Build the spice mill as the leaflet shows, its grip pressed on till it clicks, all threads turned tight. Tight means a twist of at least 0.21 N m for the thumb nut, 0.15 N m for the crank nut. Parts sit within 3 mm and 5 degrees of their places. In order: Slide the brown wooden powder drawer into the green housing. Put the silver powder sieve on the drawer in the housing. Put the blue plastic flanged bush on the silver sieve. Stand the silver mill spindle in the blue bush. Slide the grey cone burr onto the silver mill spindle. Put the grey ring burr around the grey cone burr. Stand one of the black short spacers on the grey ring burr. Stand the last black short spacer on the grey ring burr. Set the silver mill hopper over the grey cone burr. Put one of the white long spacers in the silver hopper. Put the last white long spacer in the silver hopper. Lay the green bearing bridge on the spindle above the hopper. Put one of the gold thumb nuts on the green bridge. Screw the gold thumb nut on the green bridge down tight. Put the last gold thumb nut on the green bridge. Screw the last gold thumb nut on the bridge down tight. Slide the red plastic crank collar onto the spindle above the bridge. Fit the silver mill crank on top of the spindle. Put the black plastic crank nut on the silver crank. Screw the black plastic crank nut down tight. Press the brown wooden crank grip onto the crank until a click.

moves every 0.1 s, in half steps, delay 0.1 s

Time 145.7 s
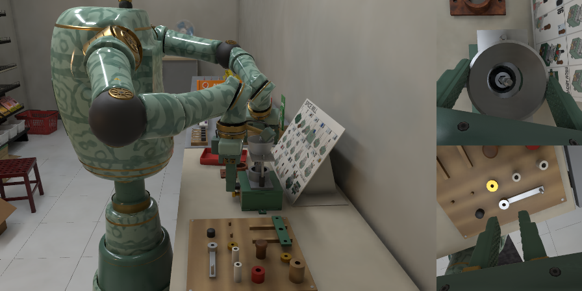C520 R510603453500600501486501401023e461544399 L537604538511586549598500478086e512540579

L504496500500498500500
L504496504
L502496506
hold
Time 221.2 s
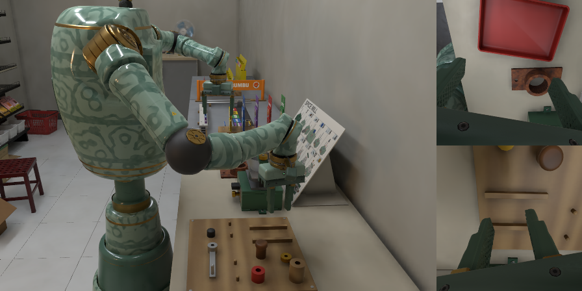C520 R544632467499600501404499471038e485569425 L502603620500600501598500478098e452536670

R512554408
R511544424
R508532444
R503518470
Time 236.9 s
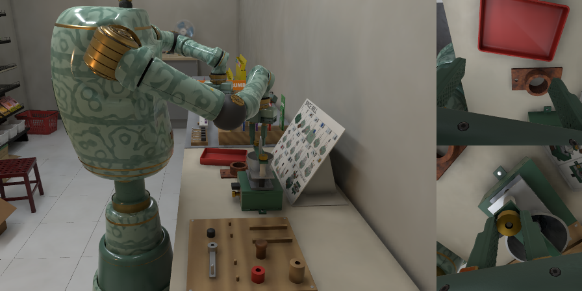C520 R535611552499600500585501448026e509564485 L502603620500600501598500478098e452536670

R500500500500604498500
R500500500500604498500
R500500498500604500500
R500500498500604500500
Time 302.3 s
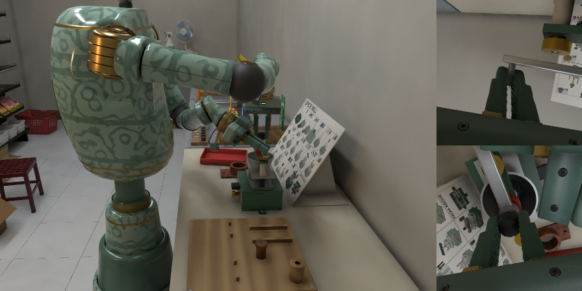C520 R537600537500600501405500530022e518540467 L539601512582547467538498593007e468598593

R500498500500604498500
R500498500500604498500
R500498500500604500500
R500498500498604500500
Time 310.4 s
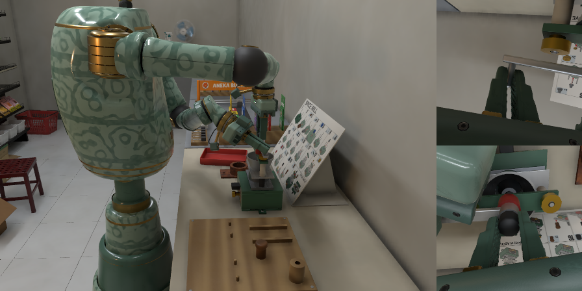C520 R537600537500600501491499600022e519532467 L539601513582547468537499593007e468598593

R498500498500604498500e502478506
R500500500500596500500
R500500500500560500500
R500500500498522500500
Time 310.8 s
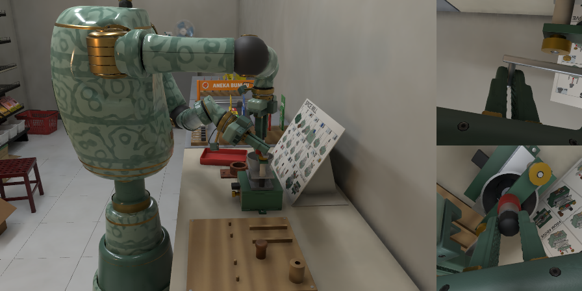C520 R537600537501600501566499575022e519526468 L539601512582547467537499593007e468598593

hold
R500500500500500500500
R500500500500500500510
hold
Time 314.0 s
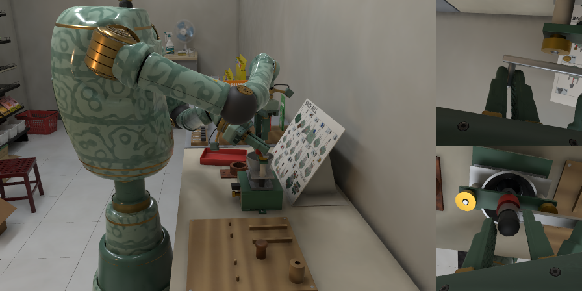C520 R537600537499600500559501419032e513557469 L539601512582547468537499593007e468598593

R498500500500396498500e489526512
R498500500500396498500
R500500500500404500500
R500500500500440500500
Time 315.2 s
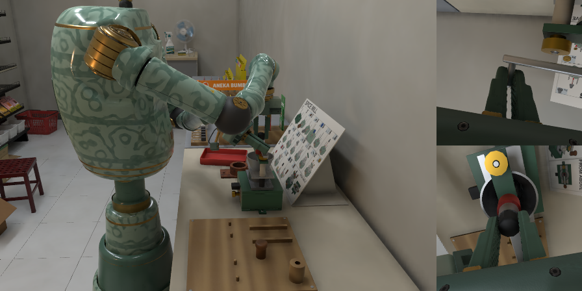C520 R536600537500600500600500502022e510563471 L539601512582547468537499593007e468598593

R500498500500508500500
R500498500500544500500
R500498502500582500500e508484494
R500498502500600500500
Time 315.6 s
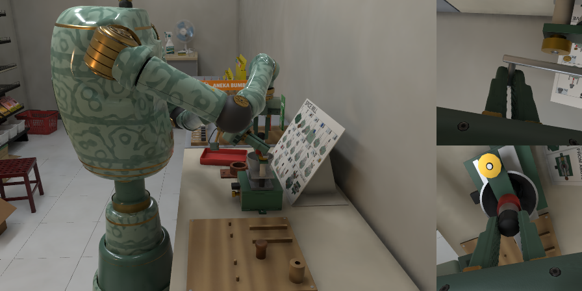C520 R536600537499600500595501470022e511561471 L539601512582547468537499593007e468598593

R500496500500604500500
R500496500500604500500e508478492
R500496500500604498500
R498496500498604498500
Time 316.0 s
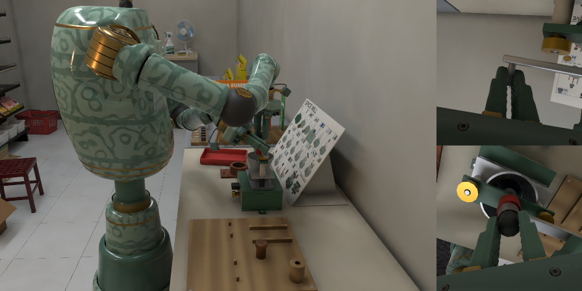C520 R537600537499600501555501416022e513557469 L539601512582547468537499593007e468598593

R498496500498604500500
R500496500498604500500
R500496500500604500500e508480496
R500496500500604500500
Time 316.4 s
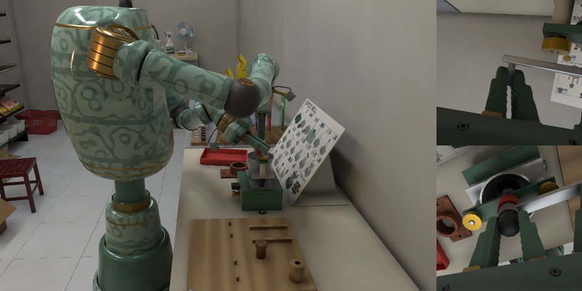C520 R537600537499600501470500405022e515551468 L539601512582547467537499593007e468598593

R500496500500604498500
R500496500498604498500
R498496500498604500500
R498496500500604500500e504480498
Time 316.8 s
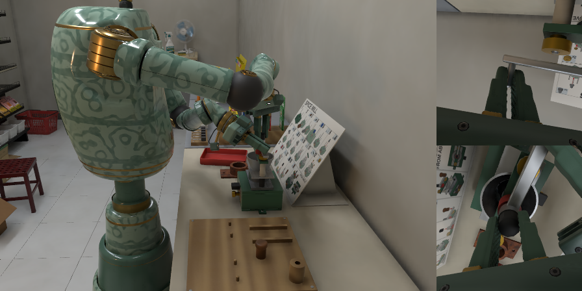C520 R537600537500600500416500445022e516547467 L539601512582547467537499593007e468598593

R500496500500604500500
R500496500500604500500
R498496500500604498500
R498496500500604498500
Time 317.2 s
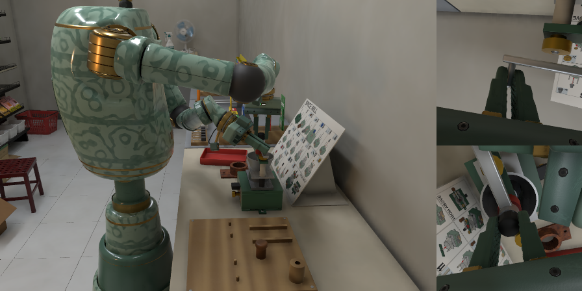C520 R537600537500600501405500530022e518540467 L539601512582547468537499593007e468598593

R500496500500604498500
R500496500500604500500
R500496500498604500500e504476506
R500496500498604498500
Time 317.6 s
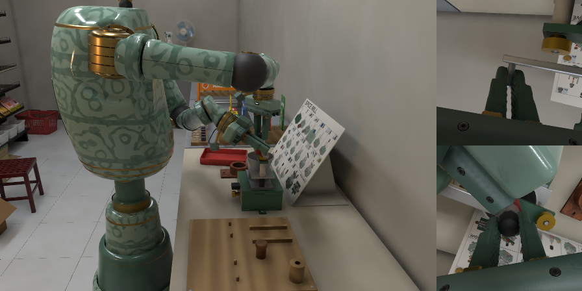C520 R537600537500600501446499584022e518536467 L539601512582547467537499593007e468598593

R500496500498604498500
R500496500500604500500
R498496500500604500500
R498496500498604500500
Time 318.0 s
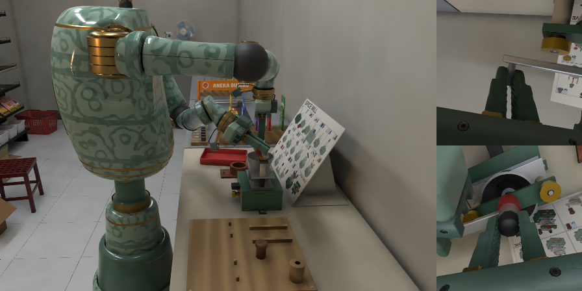C520 R537600537500600501521499598022e519531468 L539601512582547468537499593007e468598593

R498496500498598500500e500476504
R498496500500560500500
R498496500500522498500
hold
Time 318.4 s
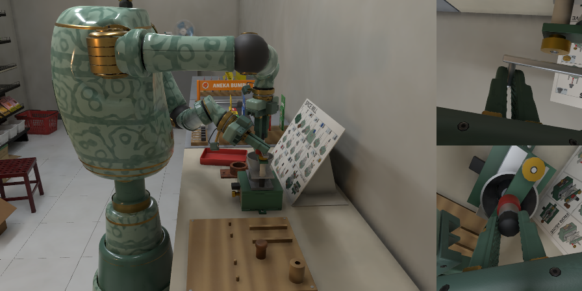C520 R537600537501600501570499571022e519526469 L539601512582547468537499593007e468598593

hold
R500496502500498500510
hold
hold
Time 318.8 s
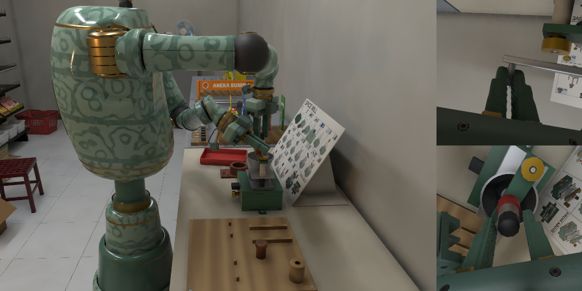C520 R537599537501600501570499572032e519526469 L539601512582547468537499593007e468598593

hold
R500500498500494500500
R500500498500458500500
R498500500500418500500
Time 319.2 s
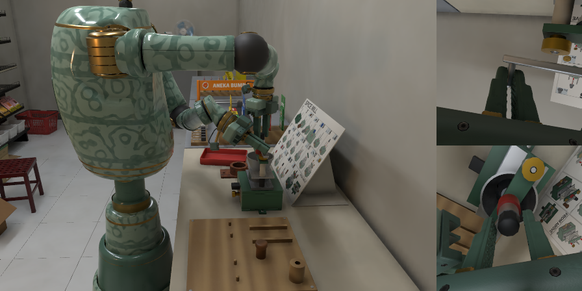C520 R537599537501600501560499580032e519527468 L539601512582547468537499593007e468598593

R498502500500398500500
R500500500500396500500
R500500500498396500500
R500500500498396500500
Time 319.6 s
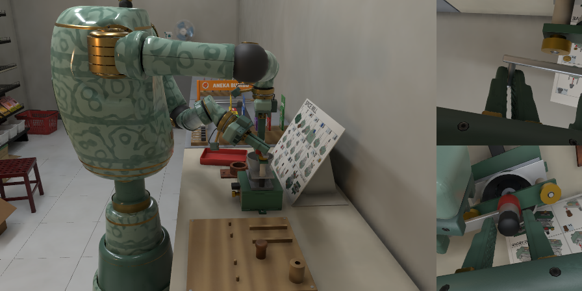C520 R537600537501600500487500599032e519532467 L539601512582547468537499593007e468598593

R500500500500396500500
R498500500500396500500
R498498500500396500500
R500498500500396500500
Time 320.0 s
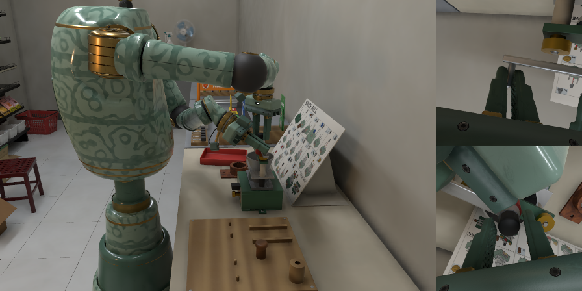C520 R537600537500600500420500561032e518537467 L539601512582547468537499593007e468598593

R500500500500396500500e494532498
R500500500500398500500
R498500500500398500500
R498500500500396500500
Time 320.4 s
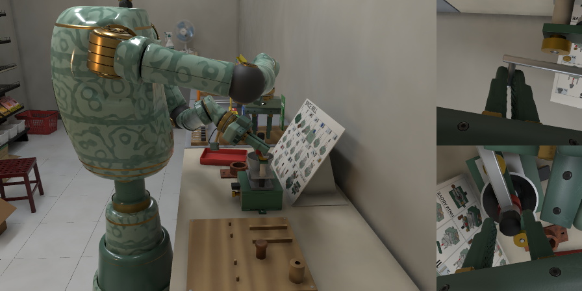C520 R537600537500600501401500487032e517543467 L539601512582547468537499593007e468598593

R498500500500396500500
R500500500500396500500
R500500500500396498500
R500500500500396498500
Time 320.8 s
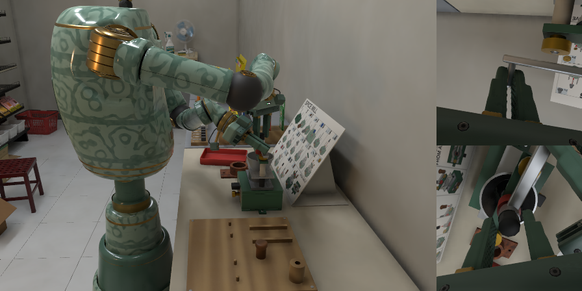C520 R537600537499600500432500427032e516547467 L539601512582547468537499593007e468598593

R500500500500396500500e492528506
R500500500500396500500
R498500500500396500500
R498498500500396500500
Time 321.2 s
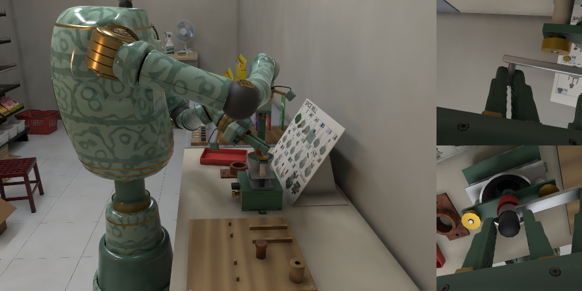C520 R537600537500600500513500401032e514553468 L539601512582547468537499593007e468598593

R500498500500396500500
R500500502500404500500e490526510
R500500502500440500500
R498500500
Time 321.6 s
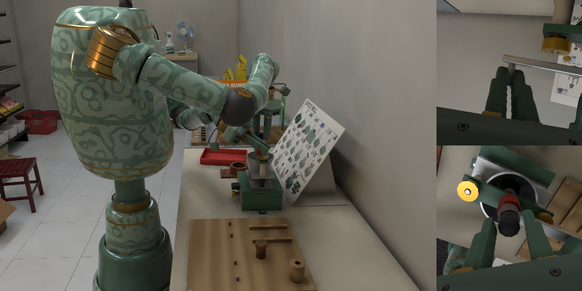C520 R537600537499600500570500429032e512558470 L539601512582547468537499593007e468598593

hold
R500500500500500500500
R500500500
hold
R498500500500500500468
hold
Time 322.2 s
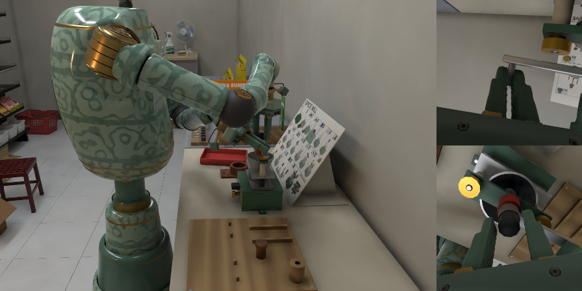C520 R537600537499600500571500430032e512558470 L539601512582547468537499593007e468598593

hold
hold
R500500500500508500500
R500500500500546500500
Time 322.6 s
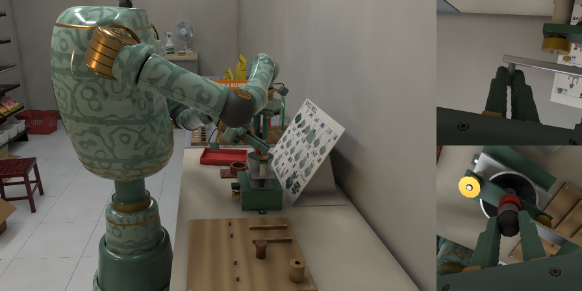C520 R536600537499600500571500430022e512558470 L539601512582547468537499593007e468598593

R500500498500584500500
R500500498500600500500
R500500500500604500500e508480494
R500500500498606500500
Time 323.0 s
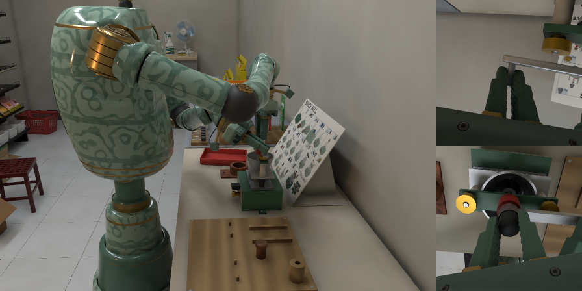C520 R537600537499600501517501402022e514553468 L539601512582547467537499593007e468598593

R500500500498606498500
R500500500498606498500
R500500500500604500500e504482496
R500500500500604500500
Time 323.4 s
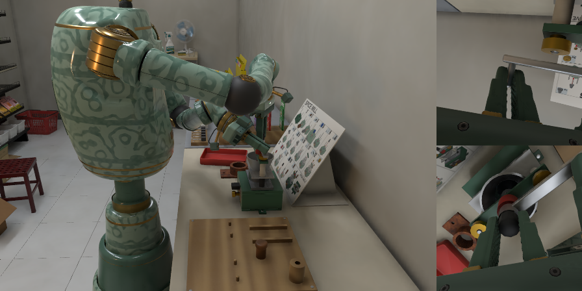C520 R537600537500600500442500419022e516548467 L539601512582547467537499593007e468598593

R500500500500606500500
R498500500500606500500
R500500502500604500500
R500500502500606498500e504480498
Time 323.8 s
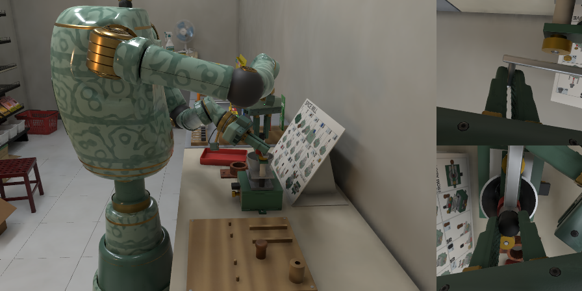C520 R537600537500600500403500475022e517544467 L539601512582546467537499593007e468598593

R500500502500606498500
R500500500500604498500
R500500500500606498500
R500500500500606498500
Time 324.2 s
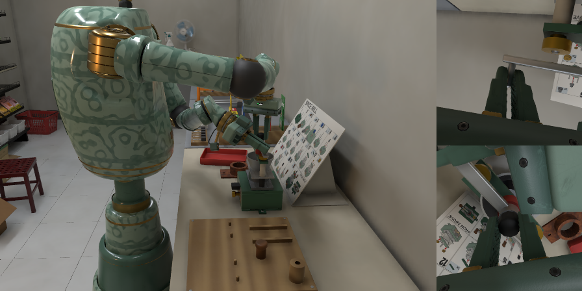C520 R537600537500600501414500551022e518539467 L539601512582546467537499593007e468598594

R500500502498606500500
R500500502498606500500e502478504
R498500502500600500500
R498498500500564500500
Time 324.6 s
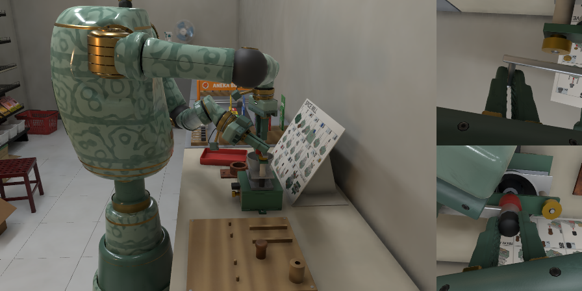C520 R537600537501600500484500599023e519532467 L539601512582547467538499593007e468598594

R498498500500524500500
hold
hold
R500498500500502500521 L502502500500500500527
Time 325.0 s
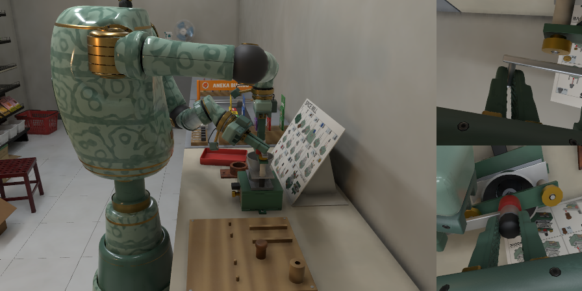C520 R537600537501600500502500600023e519532467 L539601512582547467537499593007e468598593

hold
hold
hold
hold
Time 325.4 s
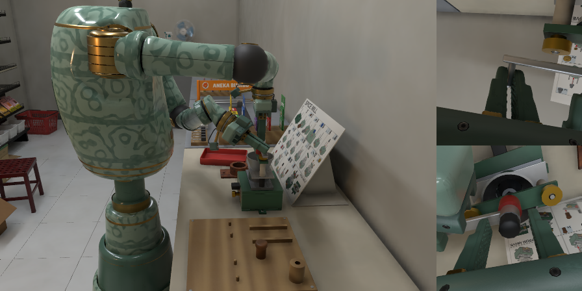C520 R537600537501600500503500600044e519532467 L539601512582547468537499593008e468598593

hold
R500500500 L500498500
hold
L488492503500506500500
L468482507500520500500
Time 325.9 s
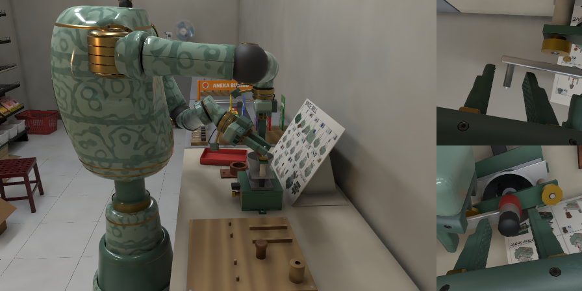C520 R537600537501600500503500600044e519532467 L539601512582547467538499593034e468598594

L439480511502536502500e507494570
L415484512504548504500e512484591
L411492524510556508500e524466605
L424502547519562513500e541442618
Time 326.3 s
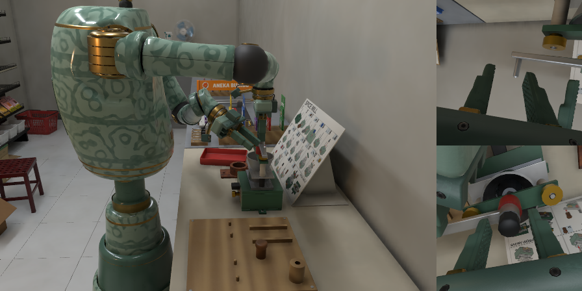C520 R537600537501600500503500600044e519532467 L525597515568550446563498578034e470594612

R494488500 L435510567525564517500e551418622
R484464499 L441512578529562519500
R463466486 L446508590531558517500
R436496463500498500500 L452508604533552515500
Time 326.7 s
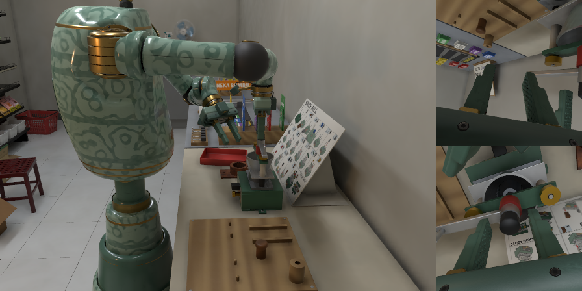C520 R535595537501600501503499600044e519528465 L511599529533568434591496541034e479575637

R441528435 L461508616533542513500
R470546411500498502500 L473506623534528509500
R492556398 L479504623534518505500
R501558394500498500500 L483506625536516504500
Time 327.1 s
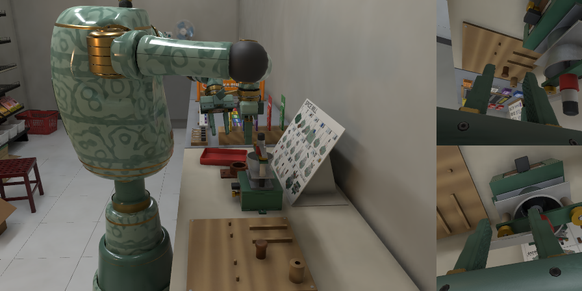C520 R525600524501600501502499600044e516530453 L504600551512582445599497516034e477561651

R503558392498496500500 L483506625534516503500
R503556394 L483504625534514501500
R504556396500498500500 L483504627534514501500
R505556394500498500500 L483504627534516503500
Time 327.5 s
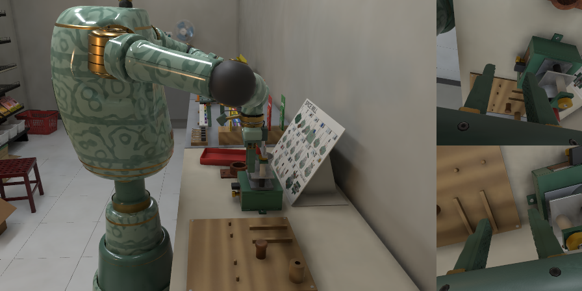C520 R526613501501600500499500600044e507537433 L500601578506594466600495504034e467547663

R505556394 L483504625534516503500
R505556394500498500500 L485504625534514501500
R504556396 L487502612530512501500
R504556398498498500500 L488500588524510501500
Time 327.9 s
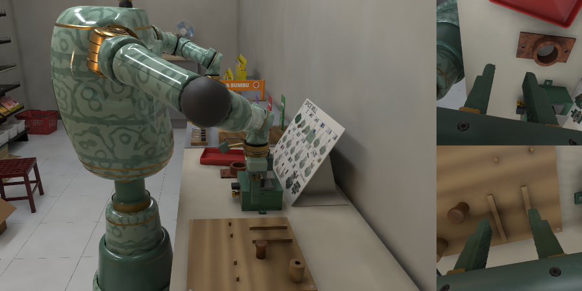C520 R527627475501600501498499600044e492543416 L496602608501600491600498491034e451536670

R504550408 L494500558516506501500
R503538428 L499500526508502500500
R502524454500498498500 L500500508
hold
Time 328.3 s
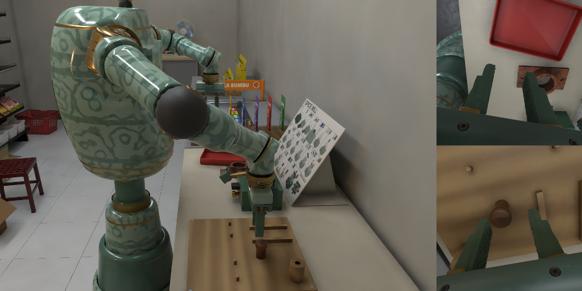C520 R528637458500600500497500600044e485545411 L495602618501600500599499487034e447534671

R500500496
hold
hold
R508512502
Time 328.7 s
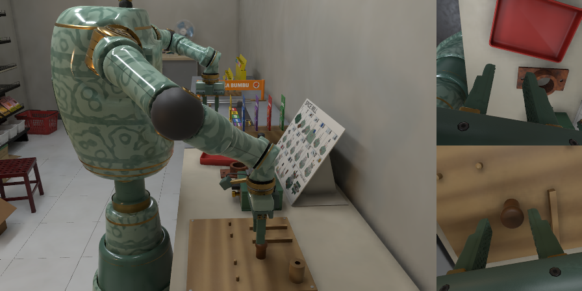C520 R528638455501600500496500600044e484545411 L495602618501600501599499487034e447534671

R514526505500500502500
R510534504
R504534502
R500532500
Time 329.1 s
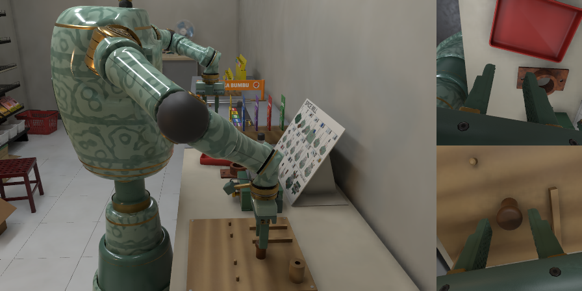C520 R530644456500600500496500600044e487549414 L495602618501600501599499487034e447534671

R500528500
R500518500
L500500500
hold
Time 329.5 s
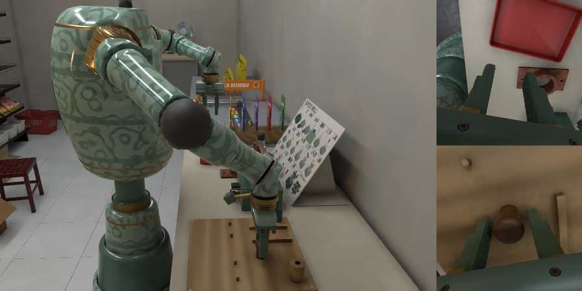C520 R531649456500600500496500600044e487551415 L495602618501600501599499487034e447534671

hold
R498500500500500500460
R498500500500500500460
R498500500500500500469
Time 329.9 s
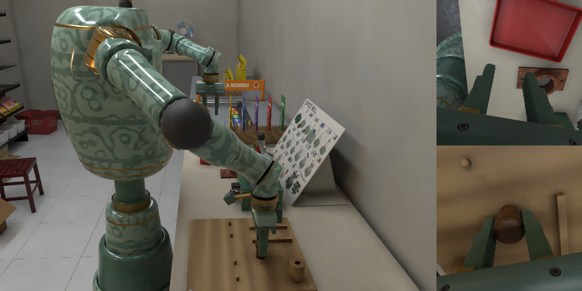C520 R530649456500600500496500600030e487551415 L495602618501600501599499487034e447534671

hold
R500484500
R500460500
R503436516
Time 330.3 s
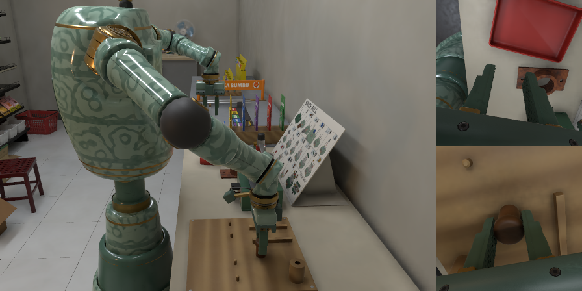C520 R530645456501600500496500600030e487549414 L495602618501600501599499487034e447534671

R504422538
R508414558
R509412568
R509412572
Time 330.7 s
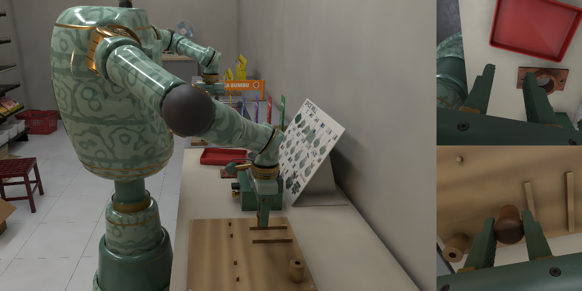C520 R532629465501600500496500600030e489544414 L495602618501600501599499487034e447534671

R509412574
R511414577
R511416579
R510422583e550454552
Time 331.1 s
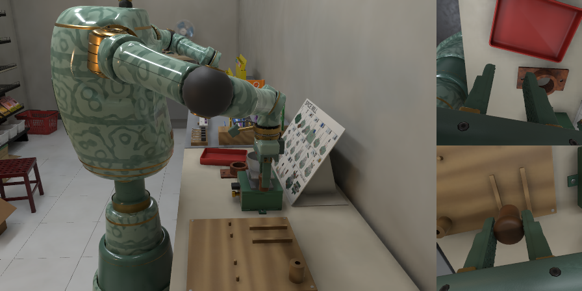C520 R534608484500600500496500600030e500535422 L495602618501600501599499487034e447534671

R512428587
R512432589
R512434591
R511444581
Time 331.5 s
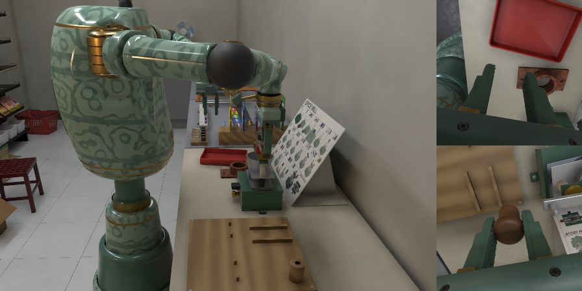C520 R537594501500600500496500600030e508528433 L495602618501600501599499487034e448534671

R507456564
R504472540
R503488516
hold
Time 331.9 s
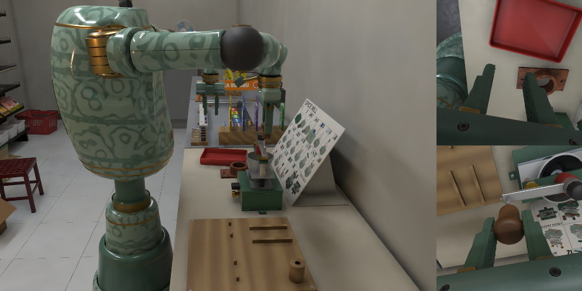C520 R538586513500600500496500600030e514521445 L495602618501600501599499487034e448534671

hold
hold
R494514496
R492528494
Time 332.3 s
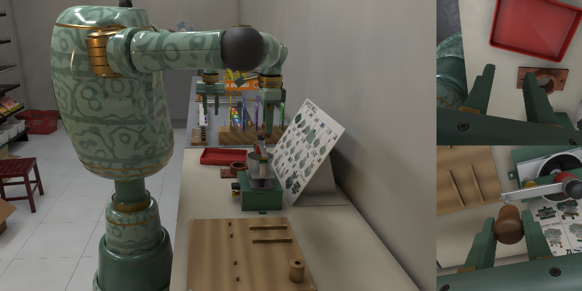C520 R538587513500600500496500600030e514522445 L495602618501600501599499487034e447534671

R494528496
R498520498
R500516500
R500512500
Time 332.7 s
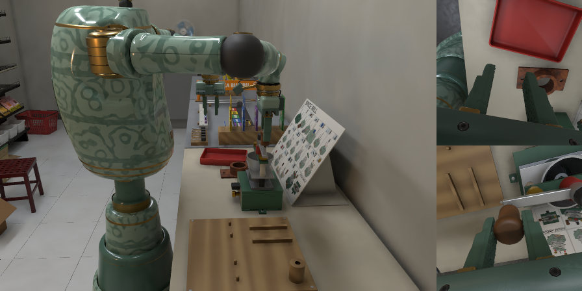C520 R537593512500600500496500600030e514525444 L495602618501600501599499487034e447534671

R500508500
R498508498
hold
R500502500
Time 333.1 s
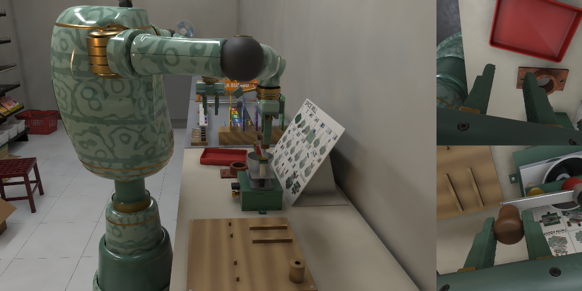C520 R537594512500600500496500600030e514526444 L495602618501600501599499487034e447534671

R500500500
hold
R500500500
R500510500
R500522500
